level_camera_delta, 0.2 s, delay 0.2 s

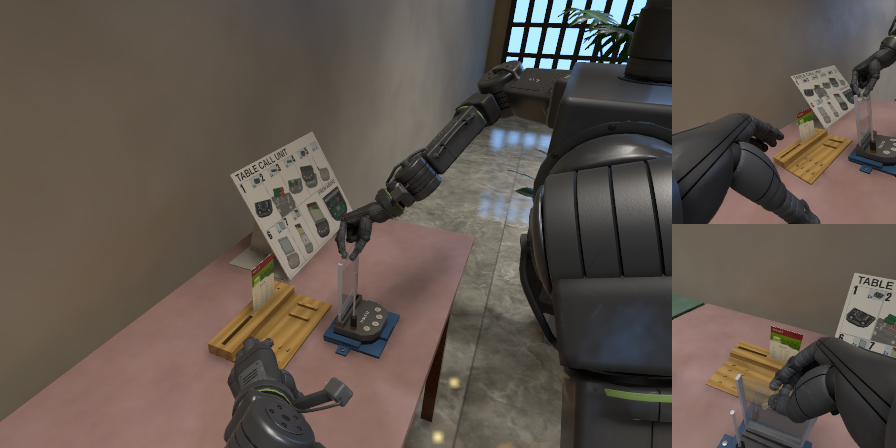R 28 446 711, -24 84 -48, -89 1 45, 2, tips 13 30 104, 20 45 105, 5 46 105, -9 36 47, -18 35 43. L -69 448 409, 22 78 58, 59 36 -72, 81, tips 13 10 103, 18 -89 104, 3 -89 105, -11 -90 102, -24 -88 86. Base. Camera 630, 0 47 88, 100 0 0

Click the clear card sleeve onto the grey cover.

R503507505495500501498t502512496i499494498m499495498r500500500l501499500 L500500500 B500500500
